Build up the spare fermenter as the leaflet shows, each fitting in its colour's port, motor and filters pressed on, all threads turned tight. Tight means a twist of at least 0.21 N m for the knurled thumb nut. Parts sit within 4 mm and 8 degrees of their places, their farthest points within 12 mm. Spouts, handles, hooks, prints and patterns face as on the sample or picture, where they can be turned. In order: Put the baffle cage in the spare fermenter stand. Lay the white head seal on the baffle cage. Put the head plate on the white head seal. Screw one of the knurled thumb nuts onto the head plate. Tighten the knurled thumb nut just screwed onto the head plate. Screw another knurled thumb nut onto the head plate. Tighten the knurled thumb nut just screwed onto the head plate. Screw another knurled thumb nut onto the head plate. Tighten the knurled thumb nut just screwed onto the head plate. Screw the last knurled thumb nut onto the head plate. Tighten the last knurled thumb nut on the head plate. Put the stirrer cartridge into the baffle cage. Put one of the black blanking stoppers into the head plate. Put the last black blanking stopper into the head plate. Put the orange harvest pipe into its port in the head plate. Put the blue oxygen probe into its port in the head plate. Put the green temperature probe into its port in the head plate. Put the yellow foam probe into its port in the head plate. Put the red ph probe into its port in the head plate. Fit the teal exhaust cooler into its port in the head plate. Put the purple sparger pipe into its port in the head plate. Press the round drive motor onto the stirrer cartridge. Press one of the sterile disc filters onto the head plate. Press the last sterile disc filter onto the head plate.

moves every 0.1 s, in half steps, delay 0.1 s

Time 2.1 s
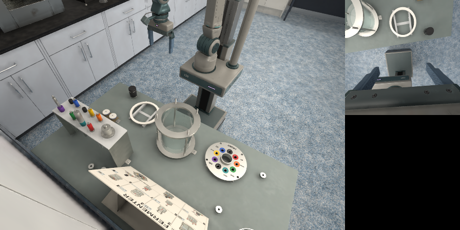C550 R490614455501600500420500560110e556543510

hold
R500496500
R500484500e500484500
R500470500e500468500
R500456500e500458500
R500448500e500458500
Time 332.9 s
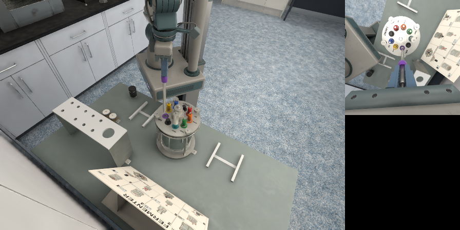C550 R497597380499600501493501400011e475514461

R500510500e491502493
Re500500498
hold
hold
R498502500
R500506500
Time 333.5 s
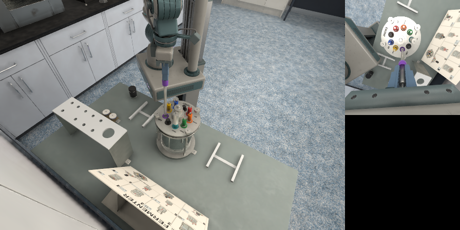C550 R497599380499600501493501400011e472515459

R500510500
R500510500
R500508500
R500508500
R500508500
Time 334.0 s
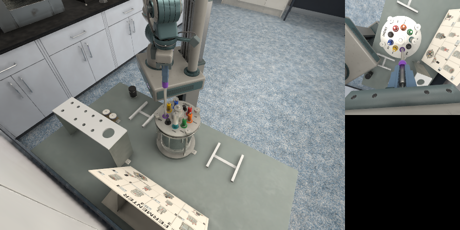C550 R497602380499600501493501400011e471515458

R500508502
R500508502
R500508500
hold
R498508500
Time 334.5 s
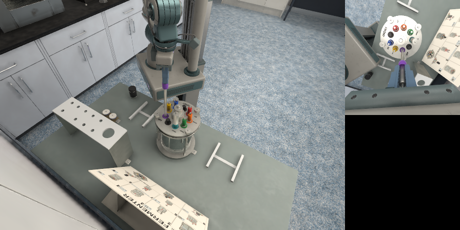C550 R497603380499600501493501400011e470516457

R498504500
hold
R498506500
R498528500
R498552500
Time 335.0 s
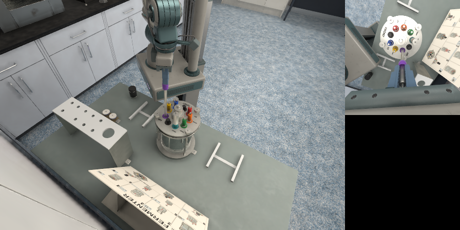C550 R497604380500600501493501400011e470516457

R498568498
R498572500
R498574500
R498574500
R498576500
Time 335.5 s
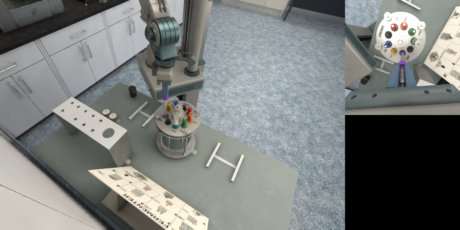C550 R497619380500600501493501400011e464519449

R498576500
R498576500
R498574500
R498564500
R498554500
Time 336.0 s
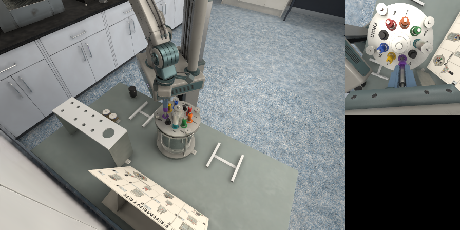C550 R497637380500600501493501400011e460525438

R498542500
R498534500
R498522500
hold
hold
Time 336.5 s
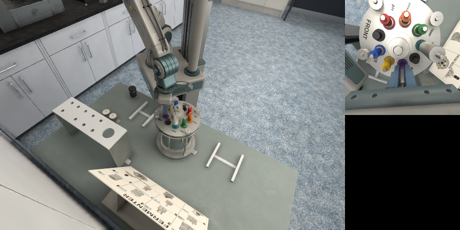C550 R497646380499600501493501400011e460528432

R498506500
R498504500500500500510
R498502500500500500507
hold
R500498500
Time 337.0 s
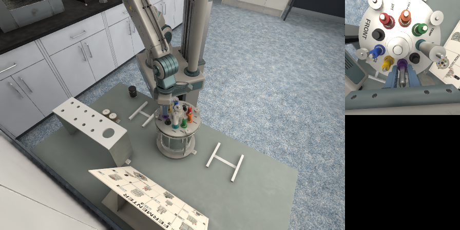C550 R497646380500600501493501400018e460528432

R500494500
R498474500
R500450500
R500426500
R500416500
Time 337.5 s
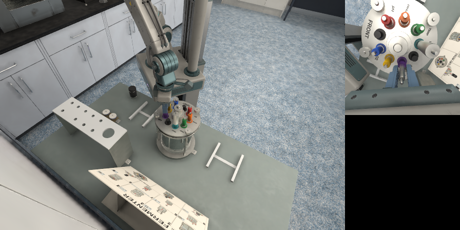C550 R497641380499600501493501400018e460526436

R500426500
R500446502
R500472500
R500490500
hold
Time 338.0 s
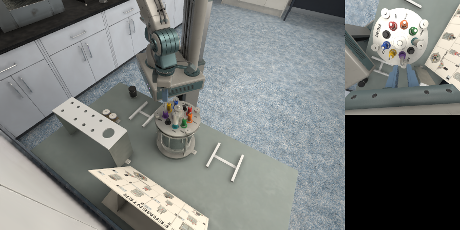C550 R497625380499600501493501400018e463520446

hold
B496500500
B484500500
B468500499
B454500499
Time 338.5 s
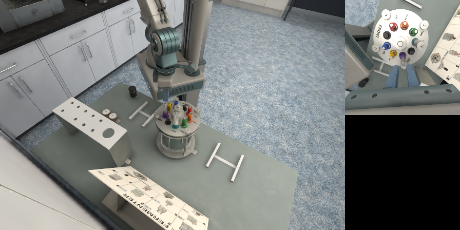C550 R498625380500600501493501400018e466520447

B446500498
B445500498
B450500498
B461500498
B477500499
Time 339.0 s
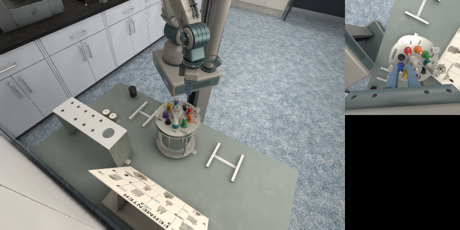C550 R523625391499600501492501400018e489520457

hold
hold
hold
hold
hold
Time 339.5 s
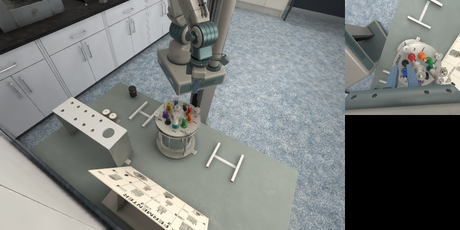C550 R527625393499600501492501400018e495520459

hold
R474506503500500500540
R447514508500500500540
R420522513500500500531
R406526516500498500500
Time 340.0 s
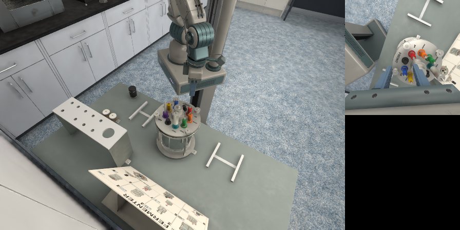C550 R522626393499600501492501400059e493520461

R399528521
R398530529
R404534536
R407540540
R411544545
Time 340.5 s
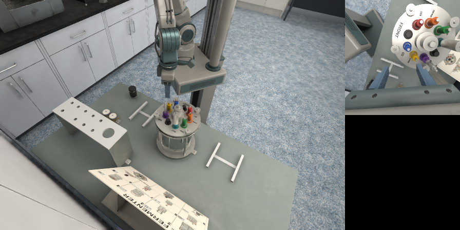C550 R498634400500600501493501400064e485521467

R412546547500498500500
R416546551
R418546555
R423546560
R426546566
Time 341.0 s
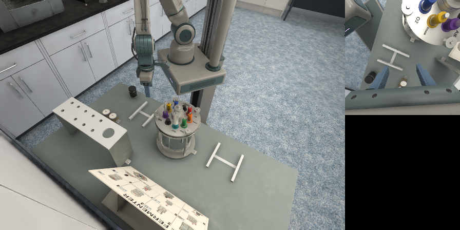C550 R475646413501600501494501400064e475524473

R430546571
R436546574
R439544576500498502500
R443546580
R449546585
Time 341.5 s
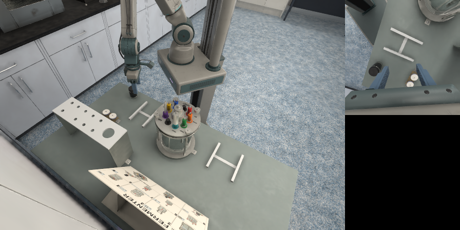C550 R458658431501600501495501400064e466527481

R454546588
R460546590
R466546591
R471550585500498500500
R476552576e466528520
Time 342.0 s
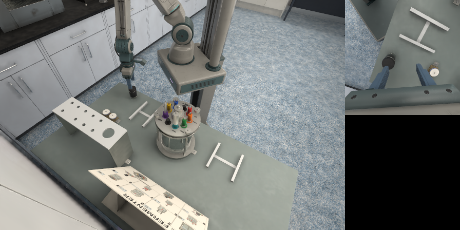C550 R447670454501600501495501400064e459532490

R485554549e464530496
R494548521e469528470
R500530504e481518470
hold
hold
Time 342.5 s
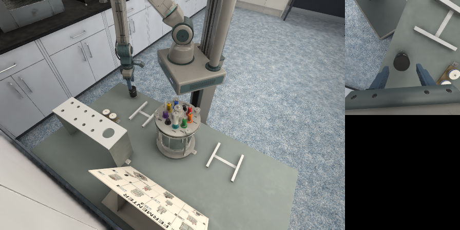C550 R443682464501600500496500400064e451539489

hold
hold
hold
R498522502
R496546502
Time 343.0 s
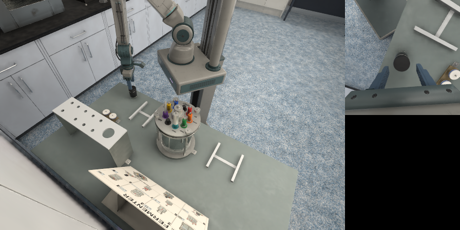C550 R443682465501600500496500400064e451539488

R496558500502500500500e463544454
R500554500
R502548502
R500540502
R498524500
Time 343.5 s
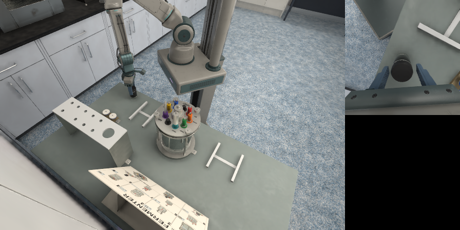C550 R443695465501600501496501400064e442550482

hold
hold
R500500500
hold
hold
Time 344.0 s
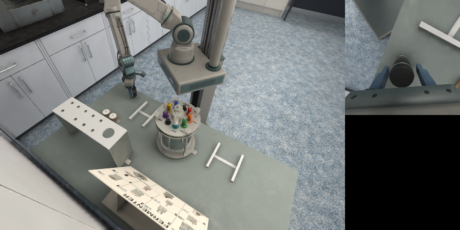C550 R443698465501600501496501400064e439554484

hold
R502500502500500500460
R502500502500500500460
R502500502500500500460
R502498500500500500490
R502494500500500500490
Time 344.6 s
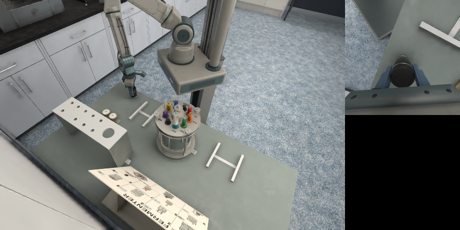C550 R443698465500600501496501400048e438554485

R502472500500500500490
R502446500
R507428491500502500500e566424467
R512420483500504500500
R521418472500508500500
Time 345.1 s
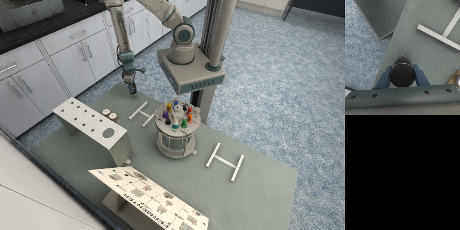C550 R444689465500600501495501400048e447544480

R537422458500514500500
R549428441500518500500
R556434432500520500500
R558436430498520498500
R558438430498520500500
